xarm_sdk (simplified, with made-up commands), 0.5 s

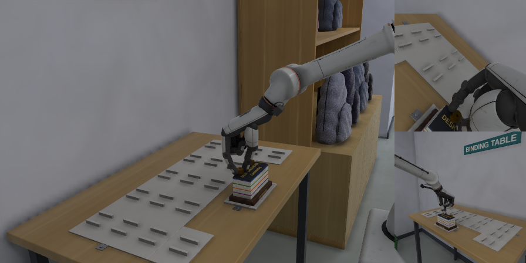R 540 64 101, 0 1 -100, 98 19 0, 0, tips 6 54 176, 37 79 177, 9 63 100, -14 58 89, -30 57 80. Base. Camera 137 1026 542, 47 -83 -30, -88 -48 -5
arm.set_servo_cartesian([540.1, 63.9, 100.8, 179.7, -0.4, 100.9])
arm.set_gripper_position(0)
arm.move_thumb(5.9, 54.2, 176.3)
arm.move_index(37.3, 78.6, 177.2)
arm.move_middle(9.4, 63.2, 99.6)
arm.move_ring(-14.0, 58.1, 88.8)
arm.move_little(-30.5, 57.4, 79.6)
base.move(0.0, 0.0, 0.0)

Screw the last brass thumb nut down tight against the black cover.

arm.set_servo_cartesian([540.2, 63.9, 100.7, 179.7, -0.4, 100.9])
arm.move_thumb(18.0, 56.6, 175.4)
arm.move_index(28.8, 76.5, 175.7)
arm.move_middle(9.4, 63.1, 99.2)
arm.move_ring(-14.1, 58.0, 88.1)
arm.move_little(-30.3, 57.5, 79.2)
base.move(0.0, 0.1, 0.0)
